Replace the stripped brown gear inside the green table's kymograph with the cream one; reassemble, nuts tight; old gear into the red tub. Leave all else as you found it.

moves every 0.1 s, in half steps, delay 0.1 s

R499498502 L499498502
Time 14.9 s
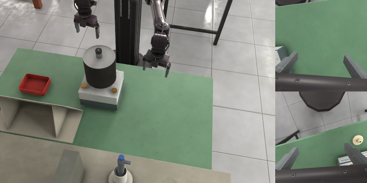C553 R442774549500600500593500463110e427730638 L535782489500600501593500463110e532729580

hold
hold
R499500504
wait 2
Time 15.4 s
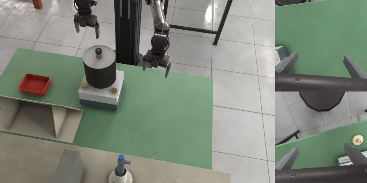C553 R442774549500600500593500463110e427730638 L535782489500600501593500463110e532729579

hold
R499496502 L499494502e510500501
R497478495493500502500 L497472497493500502500e506500505
R493454486485500505500 L494446492483500504500e498502509
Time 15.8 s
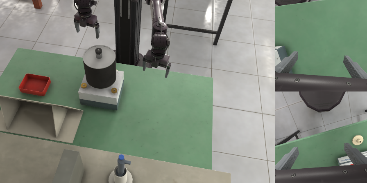C553 R442773549500600500593500463110e427730638 L534782489500600500593500463110e532729579

R490432481477500509500 L489420482477500509500
R488418477472500510500 L490404475472500510500
R487410473470500511500 L490396472470500511500
R487408473470500511500 L488396471470500511500
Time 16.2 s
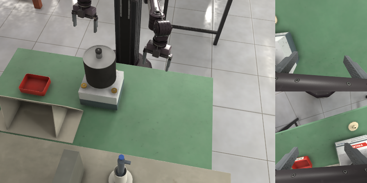C553 R440757544492598481593500463110e419730637 L532763484492598481593500463110e529729582

R488408471470500511500 L487396473471500509500
R488408471470500511500 L488396474472500510500
R488408474470500511500 L490394472471500512500
R488410474471500512500 L488396474471500512500
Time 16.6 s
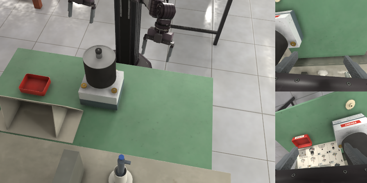C553 R437734536483588456593500463110e403725629 L529737476483589457593500462110e519727579

R490418478474500512500 L490404478472500510500
R492432482478500507500 L492418482477500509500
R495452488485500505500 L493442486483500507500e491492479
R498468493489500504500 L497462492489498504500e502496486
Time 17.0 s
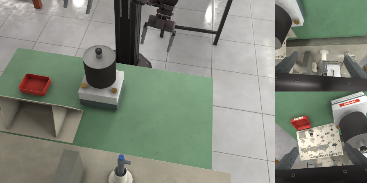C553 R435720532477579443593500462110e396721622 L527720472477579444593500462110e512724575

R500482497 L500480497
hold
hold
hold
hold
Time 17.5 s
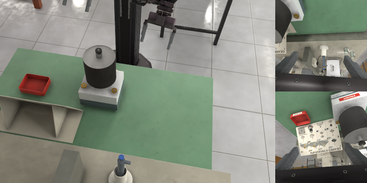C553 R435717531476577441593500463110e394720620 L527717471476577441593500463110e512724573

hold
L500498506
hold
R500498506
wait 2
